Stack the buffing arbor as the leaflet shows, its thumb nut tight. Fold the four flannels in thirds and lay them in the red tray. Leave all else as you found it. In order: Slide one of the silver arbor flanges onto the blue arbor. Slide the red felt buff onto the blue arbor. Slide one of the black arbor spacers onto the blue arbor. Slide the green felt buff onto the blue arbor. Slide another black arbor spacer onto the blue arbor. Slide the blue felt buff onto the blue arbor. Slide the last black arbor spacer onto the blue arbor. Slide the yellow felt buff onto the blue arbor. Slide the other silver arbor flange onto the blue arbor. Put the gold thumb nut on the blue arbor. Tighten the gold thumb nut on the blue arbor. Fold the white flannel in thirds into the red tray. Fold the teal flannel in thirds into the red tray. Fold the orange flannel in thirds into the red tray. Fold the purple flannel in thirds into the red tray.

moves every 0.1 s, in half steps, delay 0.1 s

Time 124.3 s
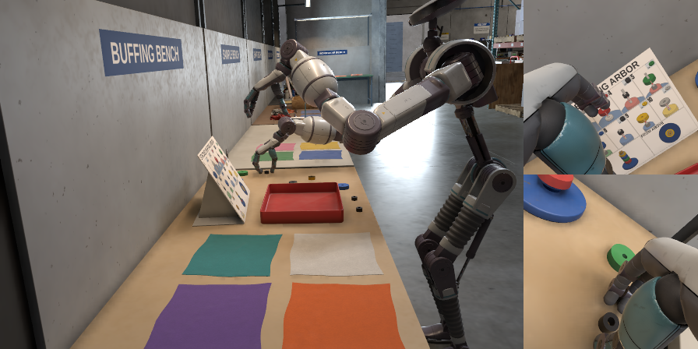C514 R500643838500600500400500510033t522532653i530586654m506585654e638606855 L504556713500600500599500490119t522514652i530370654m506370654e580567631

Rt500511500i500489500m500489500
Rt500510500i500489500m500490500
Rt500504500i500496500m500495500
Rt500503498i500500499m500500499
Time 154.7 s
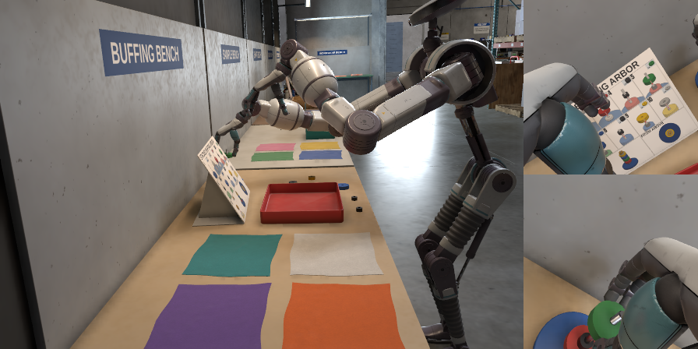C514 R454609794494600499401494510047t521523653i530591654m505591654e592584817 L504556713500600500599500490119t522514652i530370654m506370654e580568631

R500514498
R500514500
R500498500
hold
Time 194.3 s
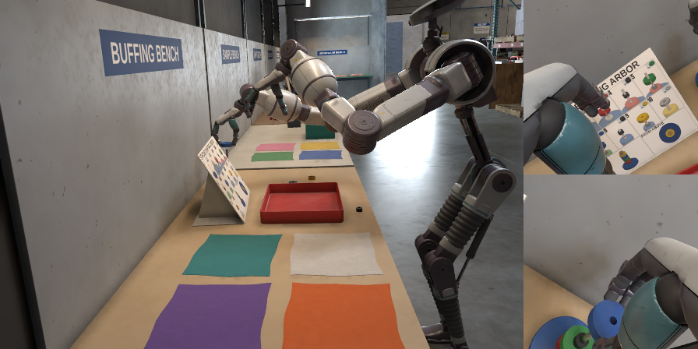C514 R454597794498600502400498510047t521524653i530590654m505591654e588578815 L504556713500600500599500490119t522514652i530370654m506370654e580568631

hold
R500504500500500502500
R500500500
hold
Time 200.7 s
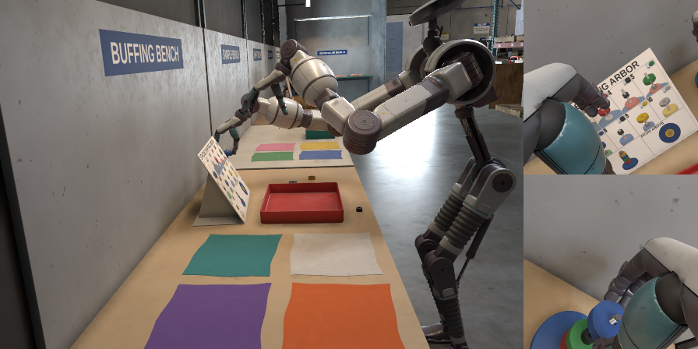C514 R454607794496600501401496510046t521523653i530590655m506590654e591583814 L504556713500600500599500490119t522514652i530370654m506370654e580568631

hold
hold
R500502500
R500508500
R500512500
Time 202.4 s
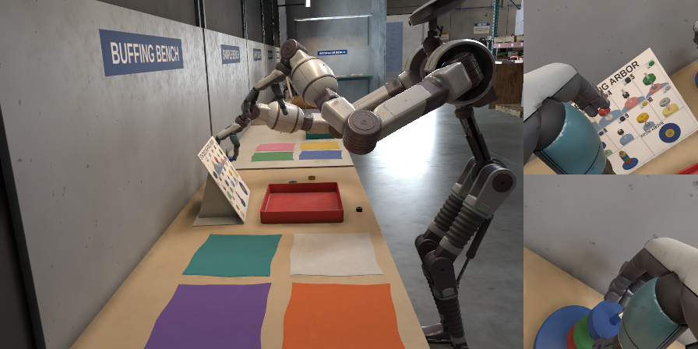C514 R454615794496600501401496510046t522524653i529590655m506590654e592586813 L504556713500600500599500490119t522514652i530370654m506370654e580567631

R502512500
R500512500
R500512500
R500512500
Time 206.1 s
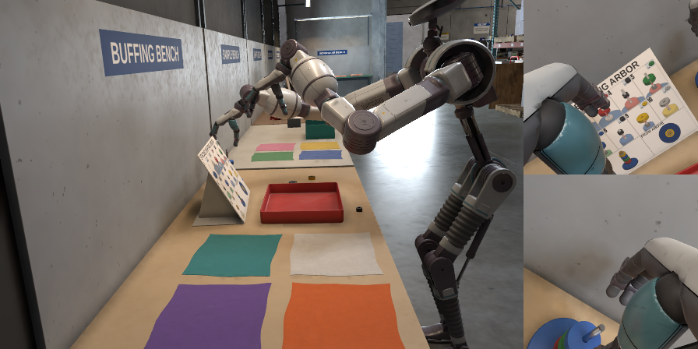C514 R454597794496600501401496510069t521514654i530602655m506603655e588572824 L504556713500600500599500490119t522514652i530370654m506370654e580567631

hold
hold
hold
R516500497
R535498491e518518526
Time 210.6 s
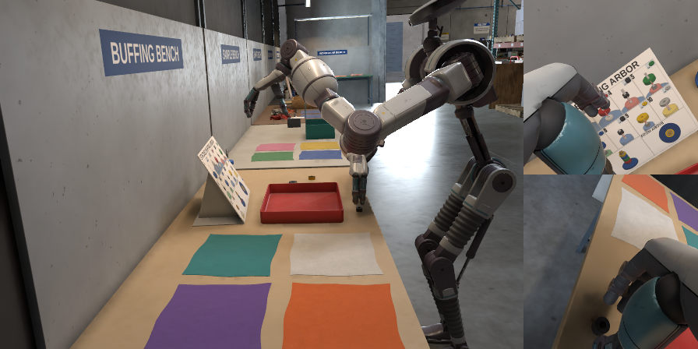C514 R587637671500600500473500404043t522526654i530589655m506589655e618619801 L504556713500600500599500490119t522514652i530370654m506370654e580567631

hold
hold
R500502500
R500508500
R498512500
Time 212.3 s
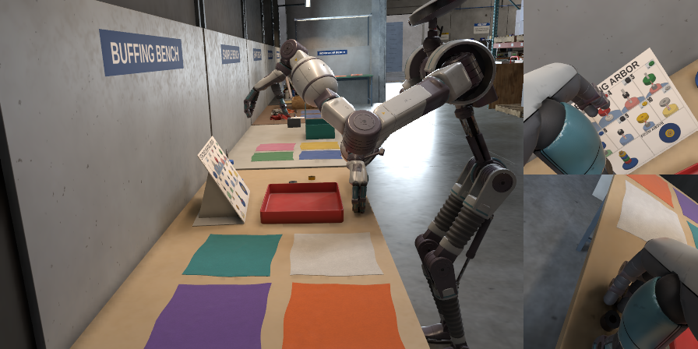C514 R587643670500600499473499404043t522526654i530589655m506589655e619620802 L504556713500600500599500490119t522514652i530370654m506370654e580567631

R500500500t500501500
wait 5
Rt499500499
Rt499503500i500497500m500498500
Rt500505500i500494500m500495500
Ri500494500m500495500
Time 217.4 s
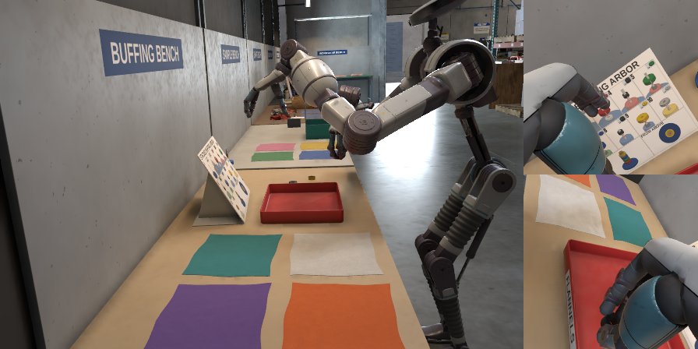C514 R573599712499600498436497424014t521539653i530572654m506575654e615608826 L504556713500600500599500490119t522514652i530370654m506370654e580568631

R459488601500528500500t501509498i499496499
R459488601502528500500t501508498m500496499
R457490599502528500500
R452490596500528500500
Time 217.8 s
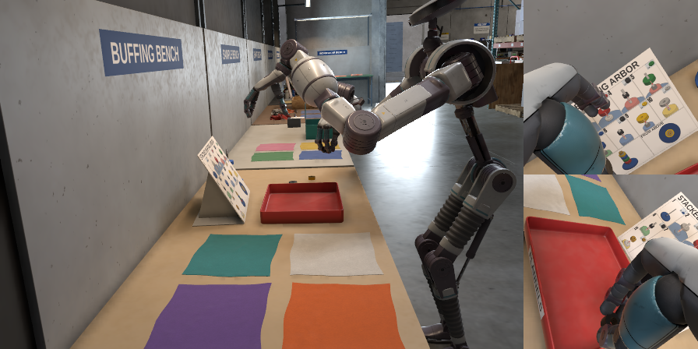C514 R565597733499600498422497438014t521539653i530572655m506575655e621606840 L504556713500600500599500490119t522514652i530370654m506370654e580568631

R440490589500528500500e518478552
R429492578500526500500
R416494563502526500500t501507499
R405496552502528500500
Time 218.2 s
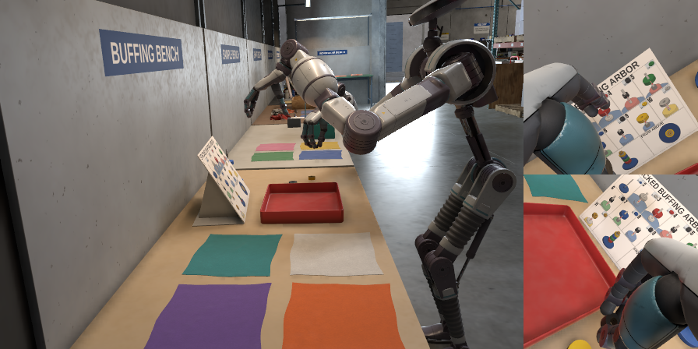C514 R553595748499600497412497452014t521539653i530572655m506575655e624603847 L505556713500600500599500490119t522514652i530370654m506370654e580568631

R400496540500528502500t501509498
R397498533500528502500t501510497i500495498m500496498
R397496529500528502500t501511497
R395496529500528502500i500494498m500495498
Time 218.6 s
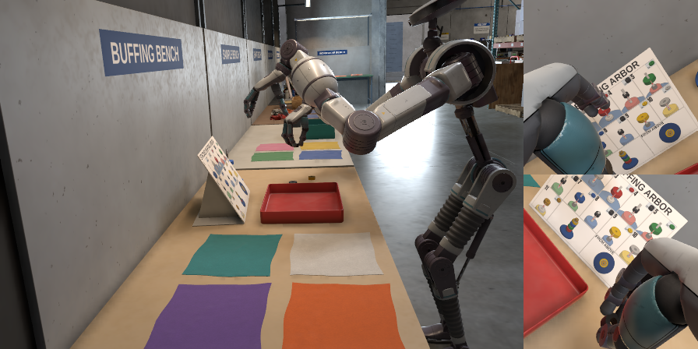C514 R529594758499600497404498473014t521540653i530572654m506575655e617599844 L504556713500600500600500490119t522514652i530370654m506370654e580567631

R397498529500526502500
R395498529502526502500
R395498529502528504500e458474470
R395498529500528504500
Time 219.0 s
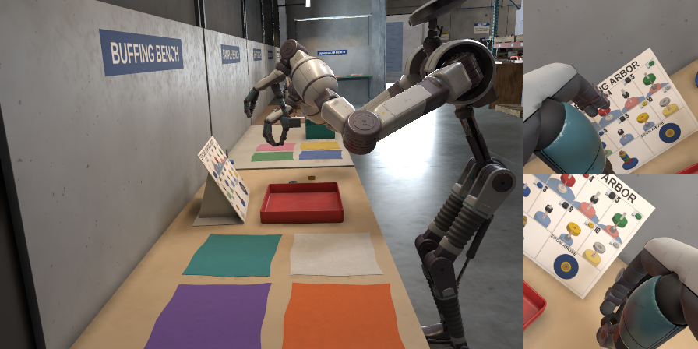C514 R508594765498600497400498492014t521540653i530572655m506575655e609594838 L504556713500600500600500490119t522514652i530370654m506370654e580567631

R397498529500528504500
R397498529500526502500
R397498531502516502500
R397498535
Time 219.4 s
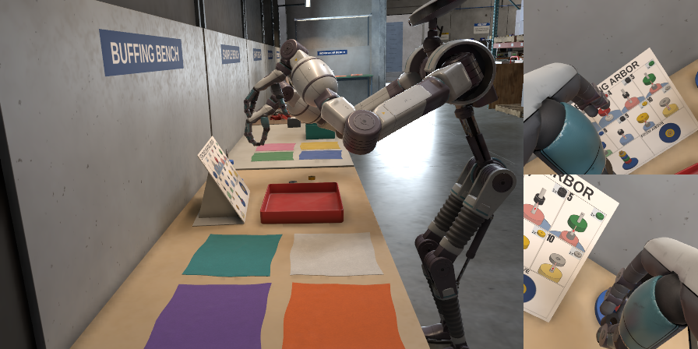C514 R487593772498600497400498509014t521540653i530572655m506575655e600588831 L504556713500600500600500490119t522514652i530370654m506370654e580567631

R400500544502502504500e463456483
R404500548
R409502558
R416504563
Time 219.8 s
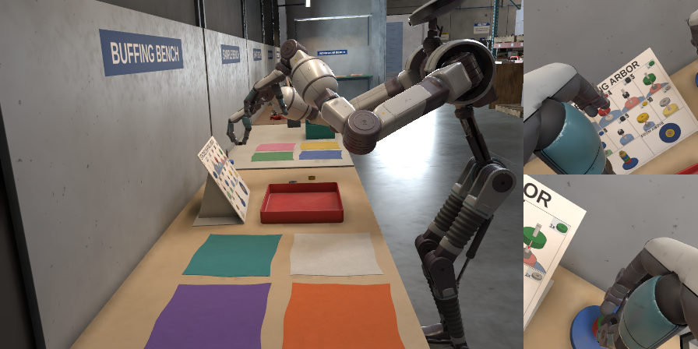C514 R469593780497600497401498510014t521540653i530572655m506575655e594581828 L504556713500600500600500490119t522514652i530370654m506370654e580568631

R426510562
R439514551500500502500
R461520535
R479518516
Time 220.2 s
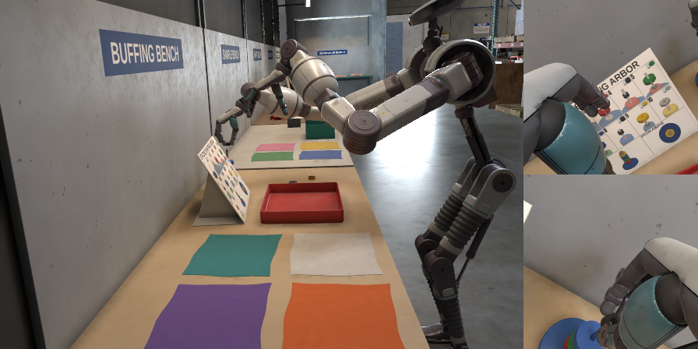C514 R455595793498600497401498510014t521540653i530572655m506575655e589573824 L504556713500600500600500490119t522514652i530370654m506370654e580568631

R492518503
R498514498t501507498i500496499m500496498
hold
hold
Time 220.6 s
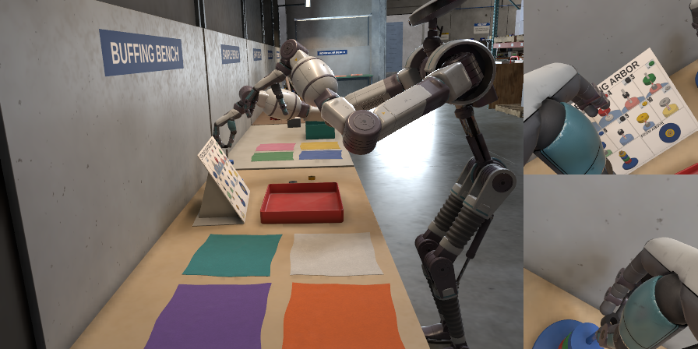C514 R453599794497600497401497510014t522539653i530572655m505575654e589573823 L504556713500600500599500490119t522514652i530370654m506370654e580568631

hold
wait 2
R504502498
R506502499
hold
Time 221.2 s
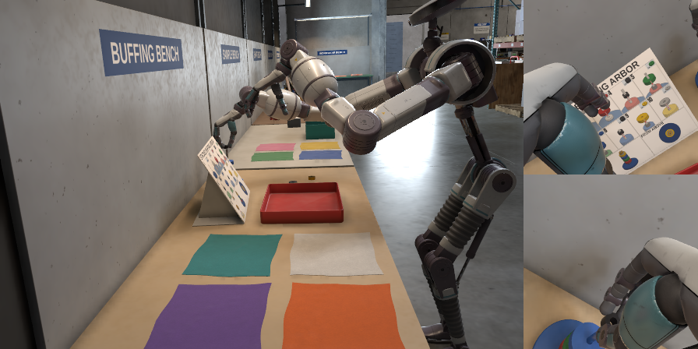C514 R454599794496600497401497510014t522539653i530572655m505575654e589574824 L504556713500600500599500490119t522514652i530370654m506370654e580568631

R500500500
R500504500
hold
R500504500
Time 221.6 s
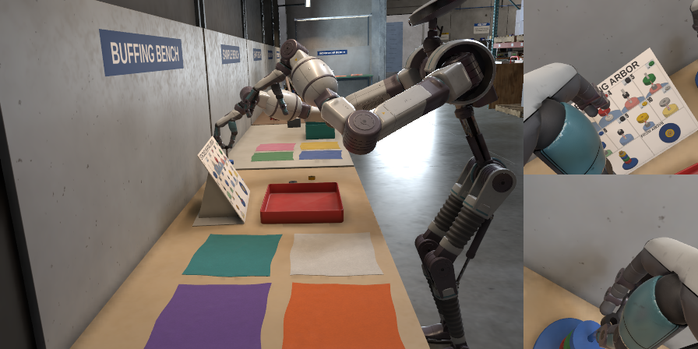C514 R454599794496600497401497510014t522539653i530572655m505575654e589574824 L504556713500600500599500490119t522514652i530370654m506370654e580568631

R500504500
R500506500
R500506500
R500508500
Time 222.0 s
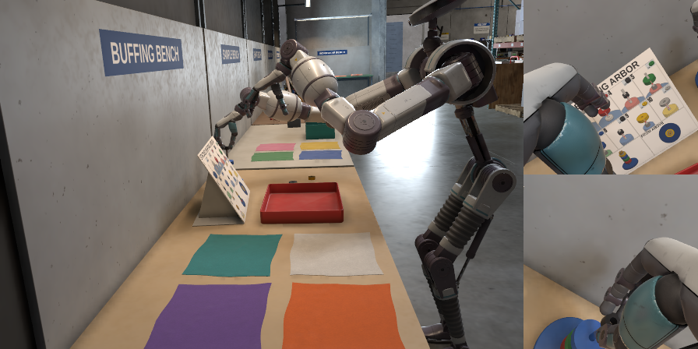C514 R454600794496600497401497510014t522539653i530572655m505575654e589575824 L504556713500600500599500490119t522514652i530370654m506370654e580568631

R500512500
R500512500
R500512500
R500510500
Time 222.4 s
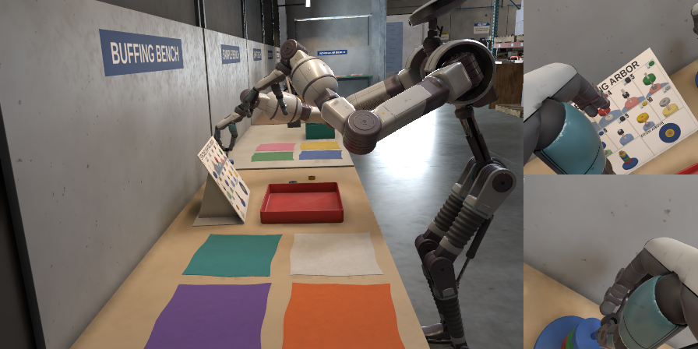C514 R454602794496600497401497510014t522539653i530572655m505575654e590575823 L504556713500600500599500490119t522514652i530370654m506370654e580568631

R502510500
R500508498
R500508500
hold
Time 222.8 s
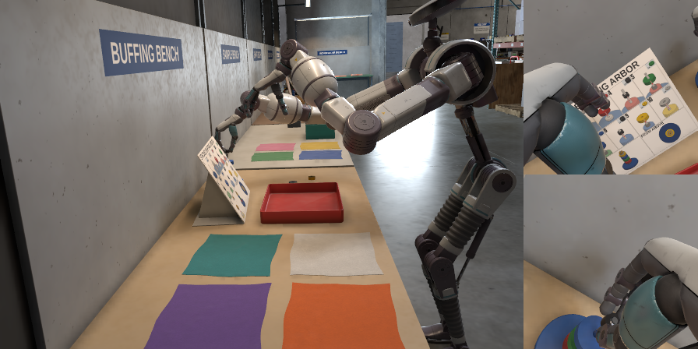C514 R454604794496600497401497510014t522539653i530572655m505575654e590576823 L504556713500600500599500490119t522514652i530370654m506370654e580568631

R500504500
hold
R500504500
hold
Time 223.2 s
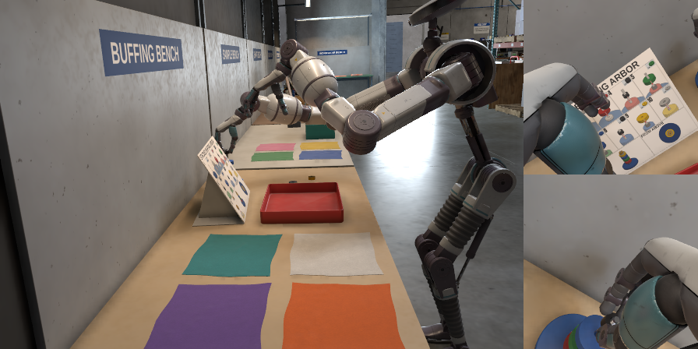C514 R454605794496600497401497510014t522539653i530572655m505575654e590577823 L504556713500600500599500490119t522514652i530370654m506370654e580568631

R500504500
R500504500
R500506500t499507498m501497499
R500508500
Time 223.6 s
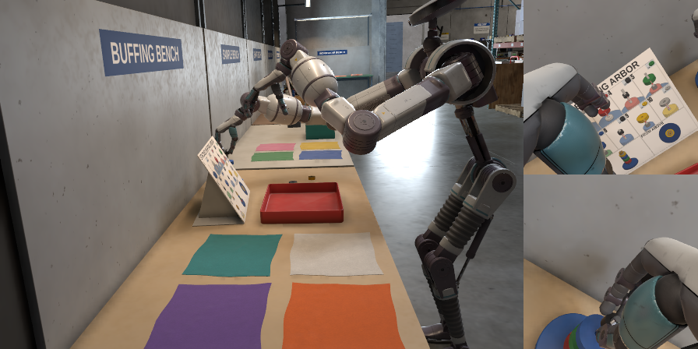C514 R454606794496600497401497510014t522539653i530572655m505575654e590577823 L504556713500600500599500490119t522514652i530370654m506370654e580568631

R500510500
R500512500
R500512500
R500512500
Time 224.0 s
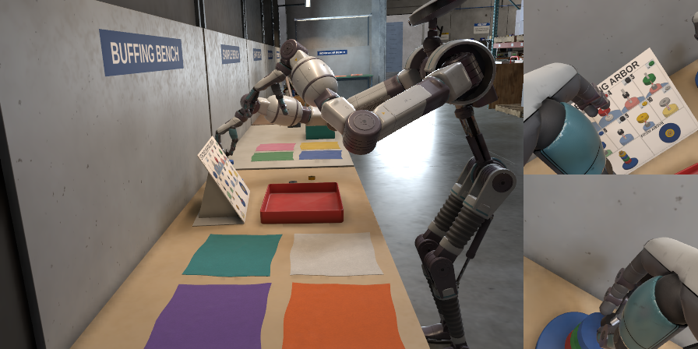C514 R454608794496600497401497510014t521539653i530572655m506575655e591578823 L504556713500600500599500490119t522514652i530370654m506370654e580568631

R500512500
R500512500
R500512500
R500512500
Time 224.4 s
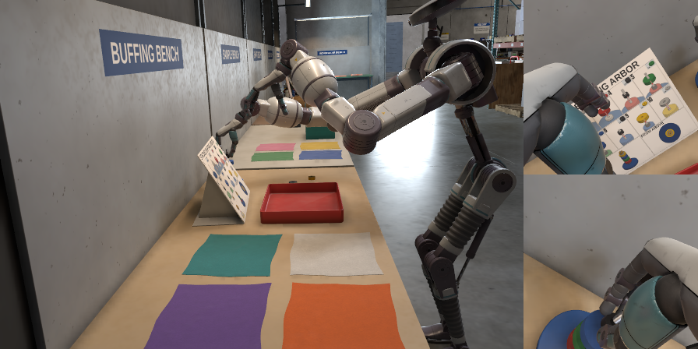C514 R454610794496600497401497510014t521539653i530572655m506575655e591579823 L504556713500600500599500490119t522514652i530370654m506370654e580568631

R500512500
R500514500
R500514500t501508499
hold
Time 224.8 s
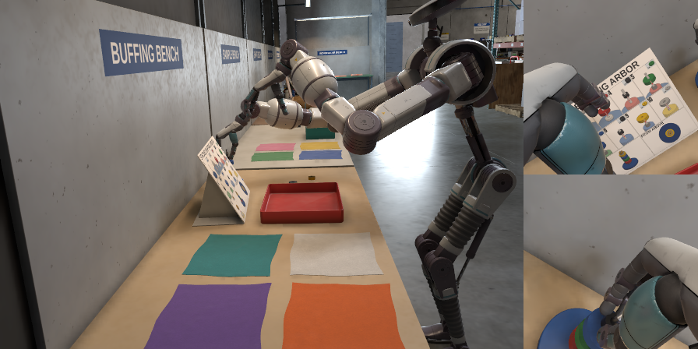C514 R454613794496600497401497510014t521539653i530572655m506575655e591580822 L504556713500600500599500490119t522514652i530370654m506370654e580568631

R500504500
hold
hold
Rt501505498i499497499m500497499
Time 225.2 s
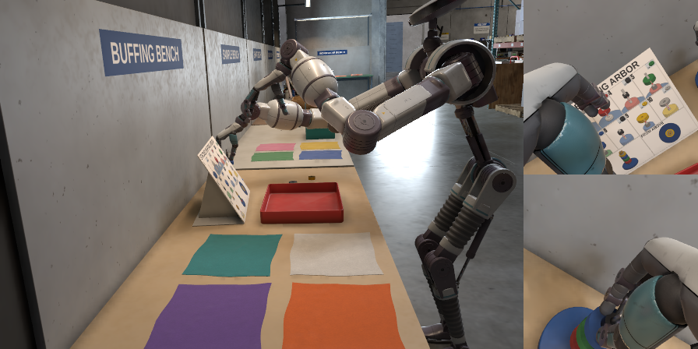C514 R454614794496600497401497510014t521539654i530572655m506575655e591580822 L505556713500600500599500490119t522514652i530370654m506370654e580568631

Rt500501500i500499500m500499500
Rt500499500i500501500m500501500
R500500500
Rt500499500i500501500m500501500
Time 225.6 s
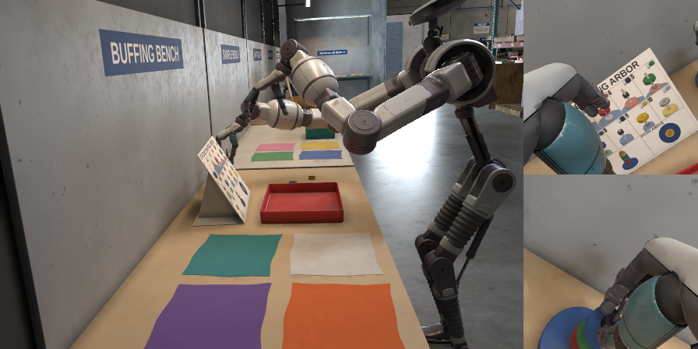C514 R454614793496600497401497510017t521538654i530573655m506576655e591580822 L504556713500600500599500490119t522514652i530370654m506370654e580568631

Ri500501500m500501500
Rt500496500i500504500m500504500
Rt500493500i500509500m500508500
Rt501490499i500511500m500511500
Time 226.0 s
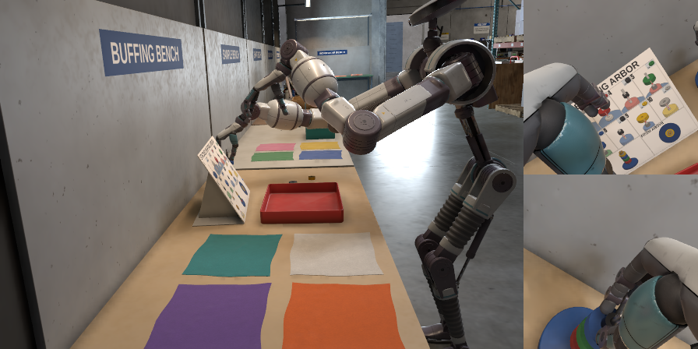C514 R454614793496600497401497510022t521536654i530576655m506579655e592580822 L504556713500600500599500490119t522514652i530370654m506370654e580568631

Ri500510500m500508500
Rt500497500m500503500
hold
R500492500i499502500m500501500e499492508
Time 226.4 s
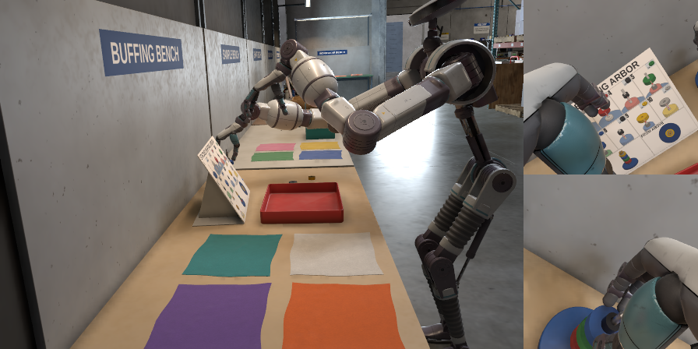C514 R454614794496600497401497510040t521527653i530587655m506588655e592580822 L504556713500600500599500490119t522514652i530370654m506370654e580568631

R500464500t500496500i499505500m500504500
R500432502t500493500i500508500m500508500
R500418500t500491500i500509500m500509500
R500424500
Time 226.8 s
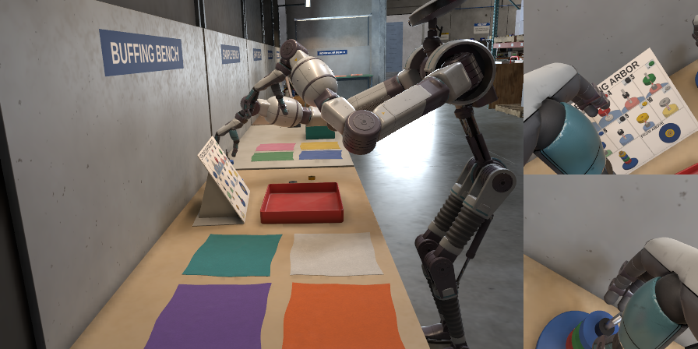C514 R454605794496600497401496510051t521523654i530594655m506594655e590575824 L504556713500600500599500490119t522514652i530370654m506370654e580567631

R500454498
R500484500
hold
hold
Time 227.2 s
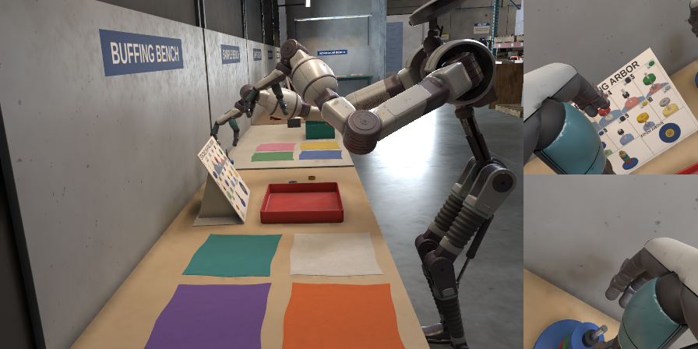C514 R454597793496600497401497510059t521518654i530598655m506598655e589573824 L505556713500600500599500490119t522514652i530370654m506370654e580568631

R512500495
R529498486
R548498478
R562496473
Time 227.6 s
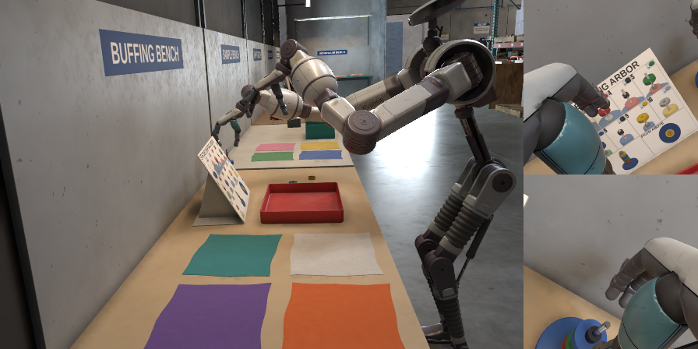C514 R457597792496600497401497510060t521518654i530598655m506598655e590575825 L504556713500600500599500490119t522514652i530370654m506370654e580568631

R577498466t500496500i500504500m500503500e535538533
R588498461t500492500i500507500m500507500e537538533
R592498460t500492500i500507500m500507500e538538529
R594504458500500496500m500505500
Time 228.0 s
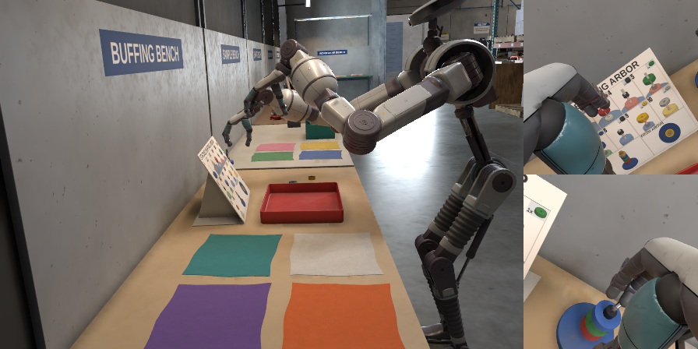C514 R472596786495600497401496510067t521515654i530602655m506601655e598583832 L504556713500600500599500490119t522514652i530370654m506370654e580568631

R592512458
R590520459
R590528461500498496500
R588532461
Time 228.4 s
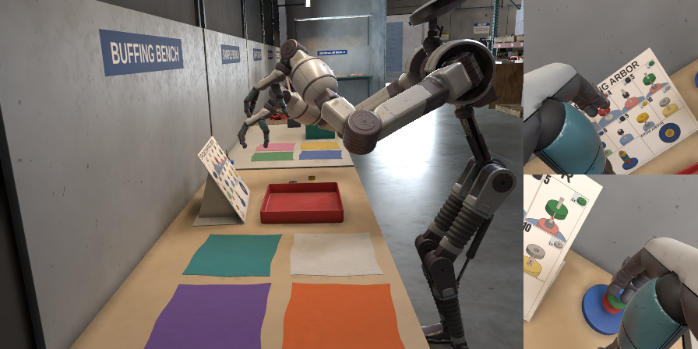C514 R493599776496600498401496510076t521510654i530606655m506606655e608594837 L504556713500600500599500490119t522514652i530370654m506370654e580568631

R586538459500500496500e537536511
R586542461
R584544461
R584544461500500496500
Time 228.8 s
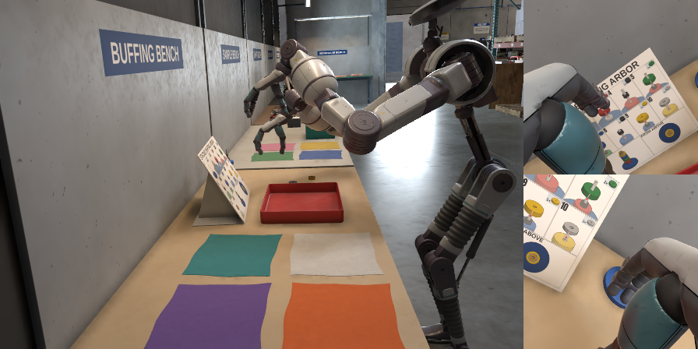C514 R511607768497600498401497510076t521510654i530606655m506606655e617602839 L504556713500600500599500490119t522514652i530370654m506370654e580568631

R584542461
R583542463
R583544463e540530503
R581548463502500496500
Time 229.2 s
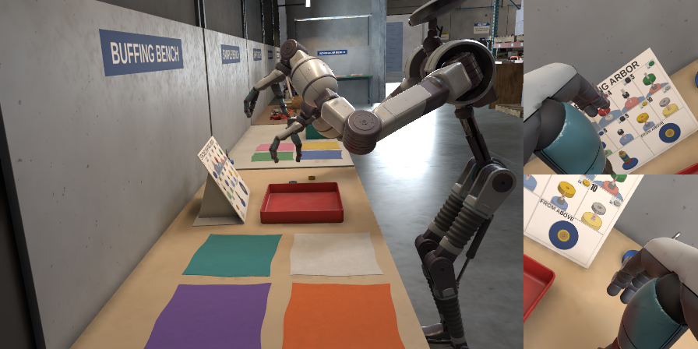C514 R528616760498600498401498510076t521510654i530606655m506606655e626610839 L504556713500600500599500490119t522514652i530370654m506370654e580568631

R577554466
R571562468
R556566475
R542562481
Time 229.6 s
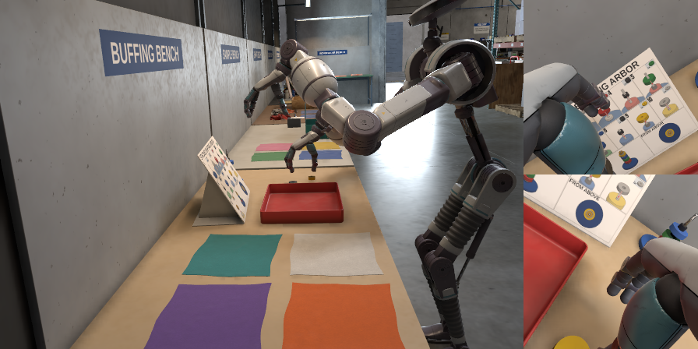C514 R544627753499600500401499510076t521510654i530606655m506606655e635617838 L504556713500600500599500490119t522514652i530370654m506370654e580568631

R525552488
R515538493
R506520497
hold
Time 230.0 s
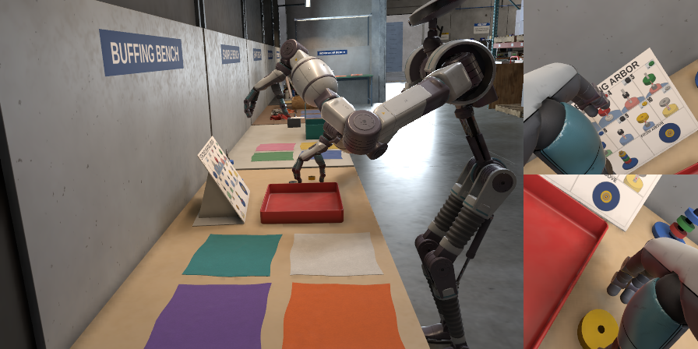C514 R548636751499600500401499510076t521510654i530606655m506606655e639620838 L504556713500600500599500490119t522514652i530370654m506370654e580568631

hold
hold
R500502500
R500508500
R500512500e501496506
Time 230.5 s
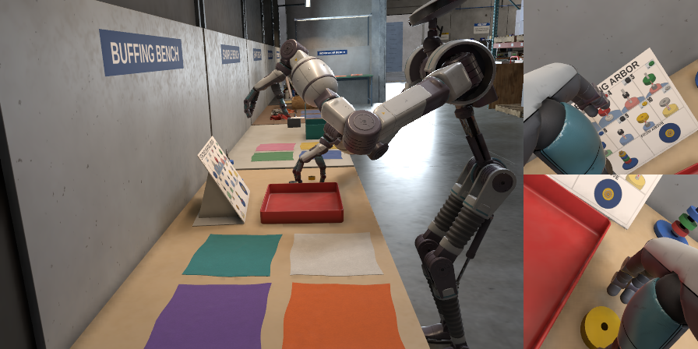C514 R549638751500600500401500510076t521510654i530606655m506606655e640620838 L504556713500600500599500490119t522514652i530370654m506370654e580568631

R500512500e501496506
R500510500
R502514500
R500512500
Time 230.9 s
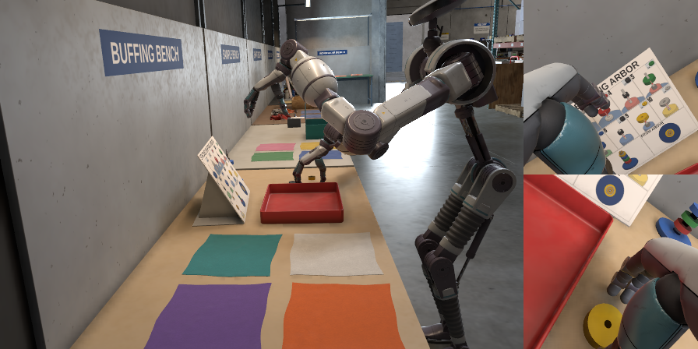C514 R549640751500600500401500510076t521510654i530606655m506606655e641620838 L504556713500600500599500490119t522514652i530370654m506370654e580567631

R500510500
R500508500
R500506500
R500506500
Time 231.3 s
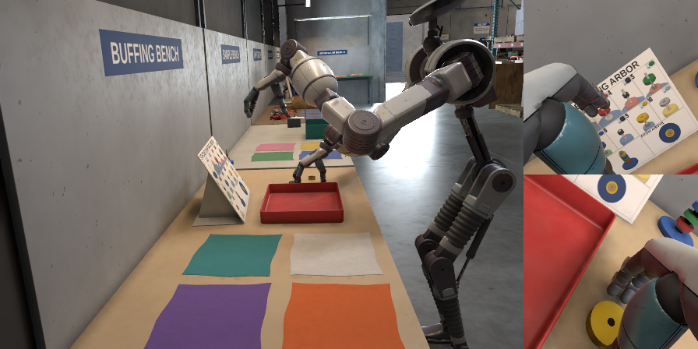C514 R549642751500600500401500510076t521510654i530606655m506606655e642621839 L504556713500600500599500490119t522514652i530370654m506370654e580567631

hold
R500504500
R500504500
R500506500
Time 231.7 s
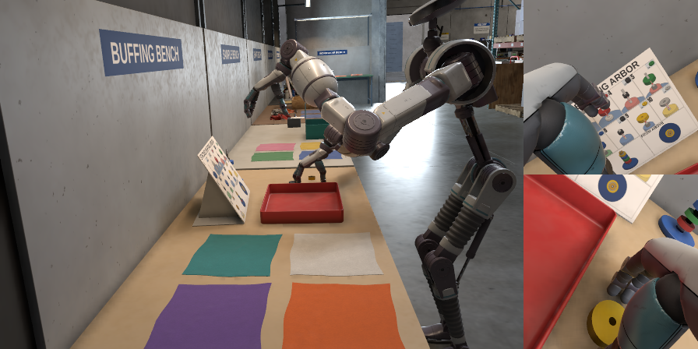C514 R549643751500600500401500510076t521510654i530606655m506606655e642621839 L504556713500600500599500490119t522514652i530370654m506370654e580567631

hold
R500500500
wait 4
Rm501501500
hold
hold
Rt500501500m500499500
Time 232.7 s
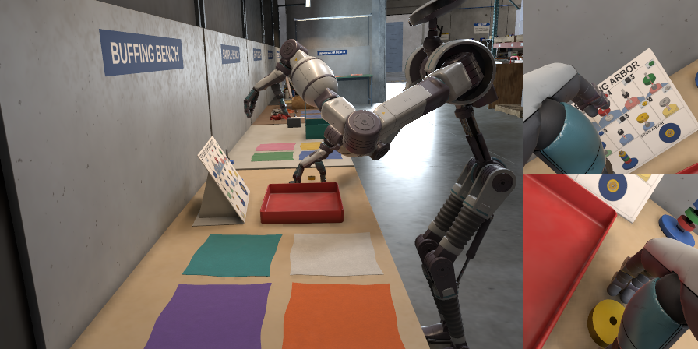C514 R549643751500600500401500510076t521510654i530606655m506607655e642621838 L504556713500600500599500490119t522514652i530370654m506370654e580567631

Rt500504500i500496500m499495500
Rt500508500i500493500m499491500
Rt500510500i500490500m500489500
Rt500510500i500489500m500489500
Rt500510500i500489500m500495500
